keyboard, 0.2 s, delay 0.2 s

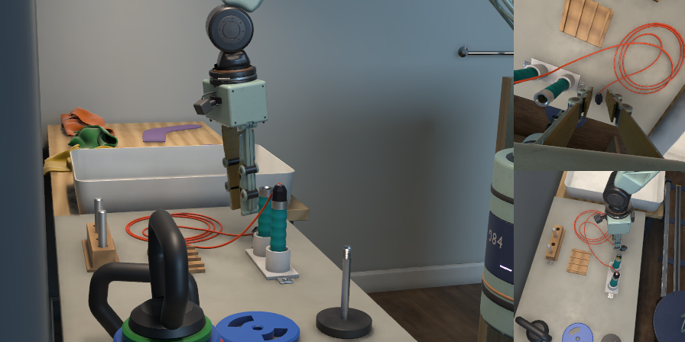R -18 406 1475, 9 99 6, -47 -1 88, 35. Camera 494, 1 23 97, 100 -2 0

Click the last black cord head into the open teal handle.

> d7 f6 w3 i1 q1 l2
